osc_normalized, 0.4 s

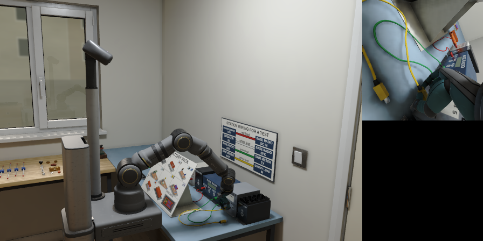R 560 -16 39, 26 -24 -94, -2 97 -25, 5, tips 15 26 90, 15 49 92, 5 38 52. Base. Camera -272 -1195 760, 43 89 -18, 90 -43 2

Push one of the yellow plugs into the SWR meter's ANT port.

[0.006, 0.001, -0.009, 0.000, 0.000, 0.000, 1.00, 0.000, 0.000, 0.000, 0.000, 0.000, 0.000, 0.000, 0.000, 0.000, 0.000, 0.000, 0.000]
